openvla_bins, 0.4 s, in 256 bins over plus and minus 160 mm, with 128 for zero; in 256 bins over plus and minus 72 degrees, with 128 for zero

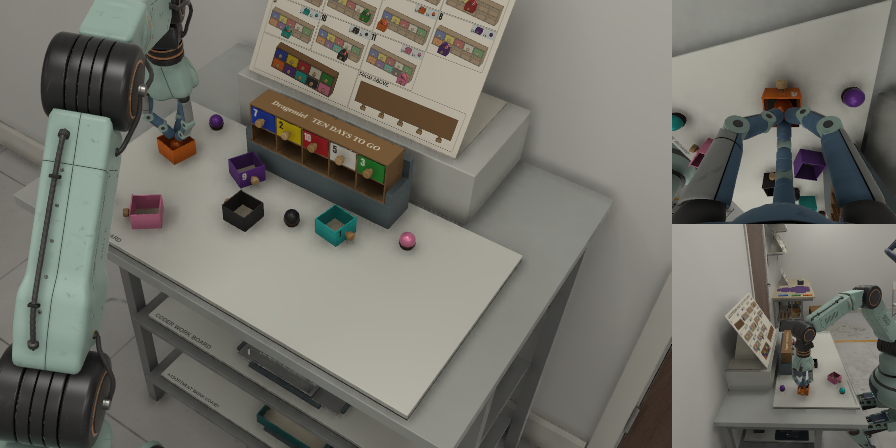R -278 -163 1399, -3 71 70, 97 -14 19, 4, tips 0 -10 147, 9 5 147, -9 5 147. Base. Camera 1732, 3 -71 -70

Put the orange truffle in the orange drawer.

127 136 134 128 128 128 7 128 128 128 128 128 128 128 128 128 128 128 128
